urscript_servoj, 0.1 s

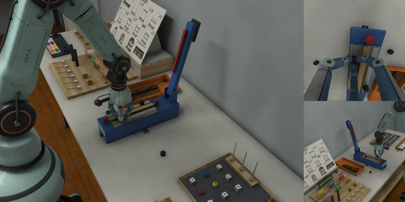R joints -6 14 132 -2 26 -58, 333 36 101, 0 0 -100, 41 91 0, 13, tips 0 -15 145, 12 7 146, -13 7 146. Torso joints 268. Base. Camera 13 -769 863, 39 68 -62, 87 -49 0
servoj([-0.1014, 0.2372, 2.3009, -0.0294, 0.4575, -1.0177])
rq_move(232)
set_thumb([0.000, -0.015, 0.145])
set_index([0.012, 0.007, 0.146])
set_middle([-0.013, 0.007, 0.146])
set_torso([0.268])
set_base([0.000, 0.000, 0.0000])

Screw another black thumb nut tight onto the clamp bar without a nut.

servoj([-0.1023, 0.2332, 2.3038, -0.0320, 0.4581, -0.5084])
rq_move(255)
set_thumb([0.000, 0.001, 0.136])
set_index([-0.010, -0.006, 0.130])
set_middle([0.009, -0.004, 0.132])
